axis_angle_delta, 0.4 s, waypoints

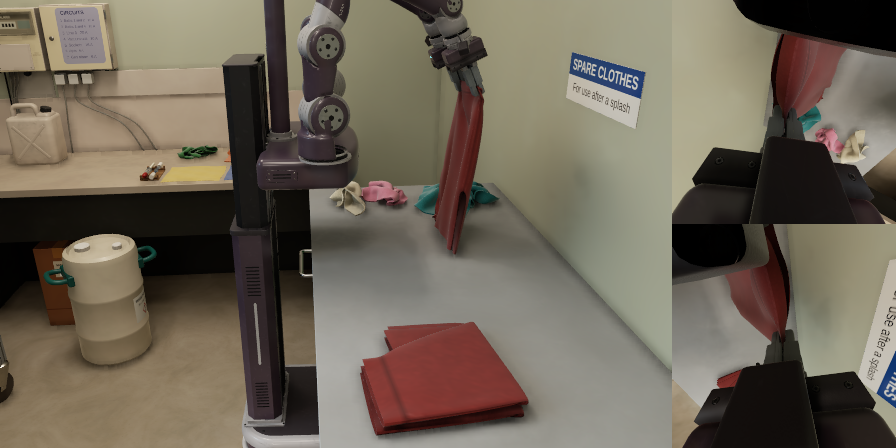R 451 -83 1262, 41 4 -91, 91 7 41, 6. L 439 50 1251, 41 4 -91, -91 -7 -42, 7. Base. Camera 71 -1607 1534, 1 92 -38, 100 -2 -2

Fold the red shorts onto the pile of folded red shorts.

right position: 0.0 -1.8 4.8; rotation: 0.00 -0.90 0.44 3.4; gripper: 0.5
left position: -0.4 -1.8 4.9; rotation: 0.08 -0.81 0.59 3.3; gripper: 0.2
